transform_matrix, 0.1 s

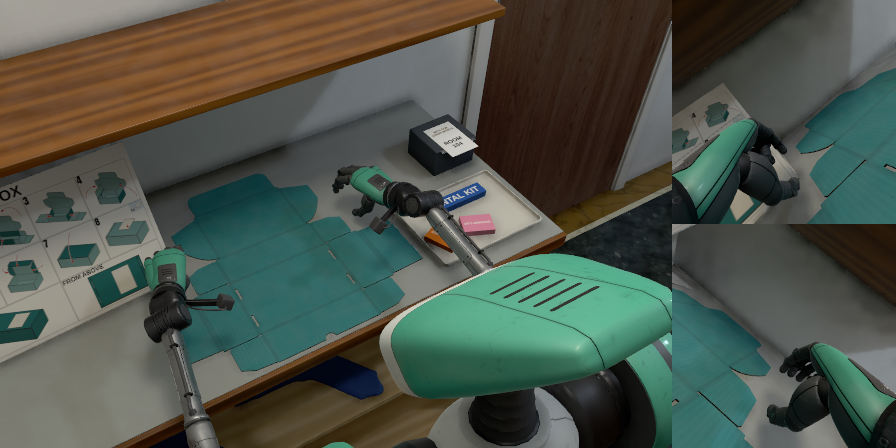R 778 -224 56, 53 14 -84, 81 22 55, 50, tips 15 16 124, 21 80 125, 4 82 125, -12 81 122, -27 82 111. L 774 171 49, 57 -19 -80, -76 25 -60, 23, tips 15 -20 124, 15 -74 125, 6 -43 73, -10 -40 65, -21 -39 59. Base. Camera -205 362 1110, 62 -35 -70, -50 -87 -1
right matrix: -0.259 0.809 0.528 0.778 0.966 0.216 0.143 -0.224 0.002 0.547 -0.837 0.056; gripper: 0.050; thumb: 0.015 0.016 0.124; index: 0.021 0.080 0.125; middle: 0.004 0.082 0.125; ring: -0.012 0.081 0.122; little: -0.027 0.082 0.111
left matrix: -0.310 -0.757 0.575 0.774 -0.951 0.247 -0.187 0.171 0.000 -0.604 -0.797 0.049; gripper: 0.023; thumb: 0.015 -0.020 0.124; index: 0.015 -0.074 0.125; middle: 0.006 -0.043 0.073; ring: -0.010 -0.040 0.065; little: -0.021 -0.039 0.059
base: 0.000 0.000 0.000

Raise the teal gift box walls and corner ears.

right matrix: -0.259 0.808 0.529 0.779 0.966 0.216 0.142 -0.224 0.001 0.548 -0.837 0.031; gripper: 0.049; index: 0.021 0.079 0.125; little: -0.028 0.083 0.109
left matrix: -0.309 -0.757 0.575 0.774 -0.951 0.247 -0.187 0.172 -0.001 -0.605 -0.797 0.025; gripper: 0.027; thumb: 0.015 -0.017 0.125; index: 0.015 -0.076 0.126; middle: 0.006 -0.043 0.074; ring: -0.010 -0.040 0.066
